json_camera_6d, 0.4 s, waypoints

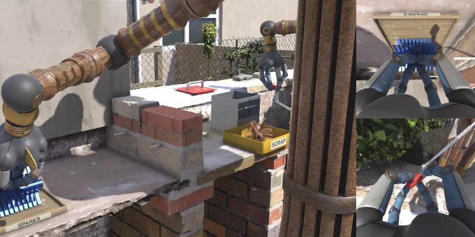R 476 -159 1879, 17 94 30, -97 20 -10, 16, tips 0 -20 178, 39 0 178, 0 16 179, -37 0 178. L -417 155 965, -32 74 59, -13 58 -80, 5, tips 0 15 177, 12 3 177, 1 -9 178, -10 1 179. Base. Camera 488, -1 -97 -25
{"right": {"position": [0.476, -0.159, 1.879], "rotation": [0.155, 0.273, -0.949, -0.974, 0.204, -0.100], "gripper": 0.016, "thumb": [0.000, -0.020, 0.178], "index": [0.039, 0.000, 0.178], "middle": [0.000, 0.016, 0.179], "ring": [-0.037, 0.000, 0.178]}, "left": {"position": [-0.417, 0.155, 0.965], "rotation": [0.938, 0.336, 0.086, -0.135, 0.581, -0.802], "gripper": 0.005, "thumb": [0.000, 0.015, 0.177], "index": [0.012, 0.003, 0.177], "middle": [0.001, -0.009, 0.178], "ring": [-0.010, 0.001, 0.179]}, "base": [0.000, 0.000, 0.000]}

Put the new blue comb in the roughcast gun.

{"right": {"position": [0.476, -0.159, 1.879], "rotation": [0.155, 0.271, -0.950, -0.974, 0.203, -0.101], "gripper": 0.002, "thumb": [0.001, -0.005, 0.169], "index": [0.014, 0.001, 0.167], "middle": [0.001, -0.012, 0.160], "ring": [-0.014, 0.000, 0.168]}, "left": {"position": [-0.420, 0.120, 0.957], "rotation": [0.947, 0.313, 0.067, -0.125, 0.556, -0.822], "gripper": 0.000, "thumb": [0.000, 0.007, 0.173], "index": [-0.003, -0.003, 0.169], "middle": [0.000, 0.009, 0.167], "ring": [0.010, 0.000, 0.166]}, "base": [0.000, 0.000, 0.000]}
